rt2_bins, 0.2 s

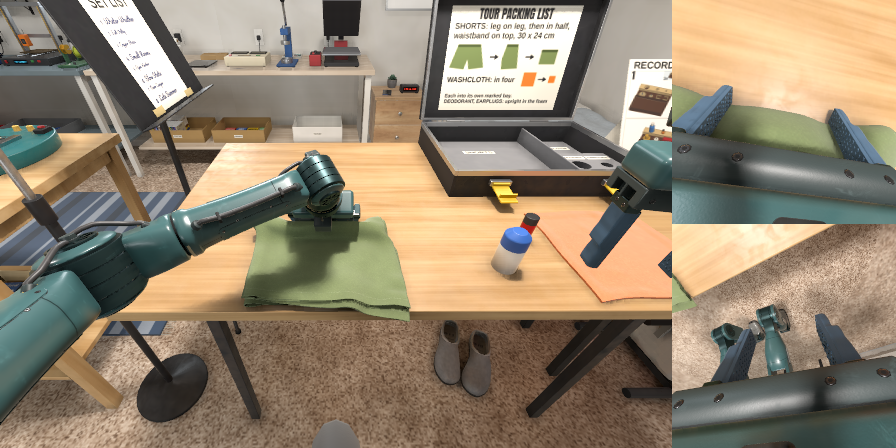R 340 -320 965, 0 1 -100, -18 -98 -1, 68. L 626 23 797, 58 -1 -82, -1 -100 0, 110. Base. Head 0 38. Camera 116 0 1188, 79 0 -62, 0 -100 0

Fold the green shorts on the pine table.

0 128 128 128 128 128 128 97 117 128 128 128 128 128 0 128 128 128 128 128
